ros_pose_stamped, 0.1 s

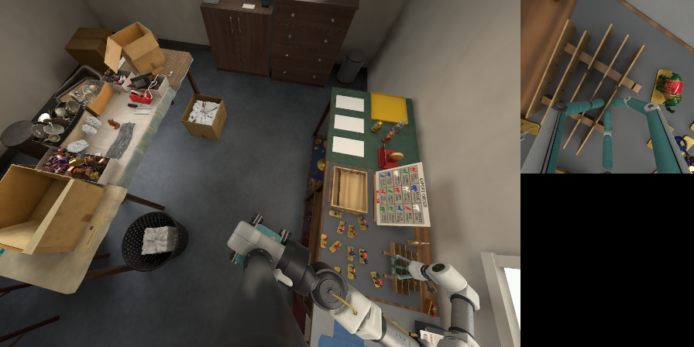R 293 -689 45, 0 0 -100, -30 95 0, 15, tips 0 -14 199, 12 7 200, -12 7 199. Base. Head 30 69. Camera 37 14 1134, 31 19 -93, 50 -87 -1
pose: {position: {x: 0.2933, y: -0.6888, z: 0.0453}, orientation: {x: 0.153, y: -0.988, z: 0.001, w: 0.001}}
gripper: {position: 0.0151}
thumb: {thumb_x: 0.0000, thumb_y: -0.0136, thumb_z: 0.1993}
index: {index_x: 0.0123, index_y: 0.0070, index_z: 0.1998}
middle: {middle_x: -0.0120, middle_y: 0.0075, middle_z: 0.1994}
base: {forward: 0.0000, left: 0.0000, turn_left: 0.000}
head: {pan: 0.522, tilt: 1.200}

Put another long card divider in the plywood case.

pose: {position: {x: 0.2932, y: -0.6889, z: 0.0452}, orientation: {x: 0.153, y: -0.988, z: 0.001, w: 0.001}}
gripper: {position: 0.0040}
thumb: {thumb_x: 0.0000, thumb_y: -0.0056, thumb_z: 0.1993}
index: {index_x: 0.0073, index_y: 0.0040, index_z: 0.1998}
middle: {middle_x: -0.0080, middle_y: 0.0045, middle_z: 0.1994}
base: {forward: 0.0000, left: 0.0001, turn_left: 0.000}
